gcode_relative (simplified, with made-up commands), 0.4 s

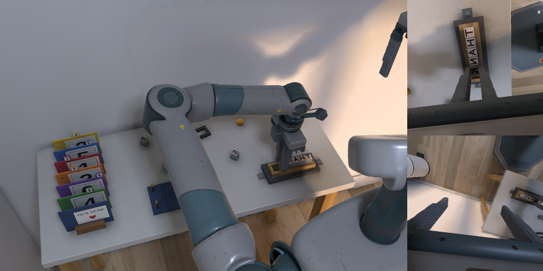R 441 -450 312, 0 0 -100, 0 100 0, 128. L 461 -110 49, 0 0 -100, -99 16 0, 19. Base. Camera -157 427 1083, 60 -27 -76, -43 -90 -1

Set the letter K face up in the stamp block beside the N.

T2 G91 G1 X-0.3 Y-0.5 Z-3.2 A-0.1 B-0.2 C0.0 S0.7
